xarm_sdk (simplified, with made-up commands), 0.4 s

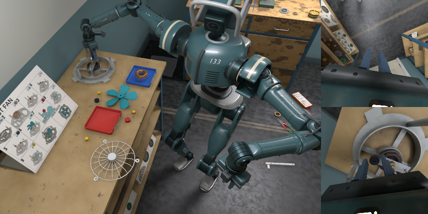R 224 -726 73, 0 0 -100, 26 97 0, 36. L 429 366 149, 0 0 -100, 20 98 0, 20. Base. Camera 903 475 1065, -48 -45 -75, -67 74 -2
right.set_servo_cartesian([223.9, -725.7, 72.7, 180.0, 0.0, 165.1])
right.set_gripper_position(280)
left.set_servo_cartesian([429.0, 365.7, 149.0, -179.9, -0.1, 168.5])
left.set_gripper_position(155)
base.move(0.0, 0.0, 0.0)

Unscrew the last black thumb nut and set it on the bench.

right.set_servo_cartesian([223.8, -725.7, 68.7, 180.0, 0.1, 165.1])
right.set_gripper_position(2)
base.move(0.0, -0.1, 0.0)
